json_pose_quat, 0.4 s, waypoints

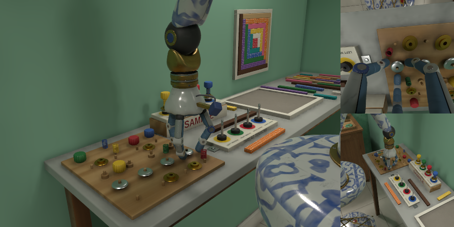R 409 119 27, -1 -1 -100, 40 91 -1, 39, tips 0 -28 146, 24 14 147, -24 14 147. Base. Camera -80 468 314, 80 -51 -32, -54 -84 -4
{"arm": {"position": [0.409, 0.119, 0.027], "rotation": [0.002, -0.207, -0.978, 0.005], "gripper": 0.039, "thumb": [0.000, -0.028, 0.146], "index": [0.024, 0.014, 0.147], "middle": [-0.024, 0.014, 0.147]}, "base": [0.000, 0.000, 0.000]}

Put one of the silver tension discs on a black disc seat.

{"arm": {"position": [0.409, 0.119, 0.024], "gripper": 0.013, "thumb": [0.000, -0.019, 0.147], "index": [0.016, 0.009, 0.147], "middle": [-0.017, 0.009, 0.147]}}
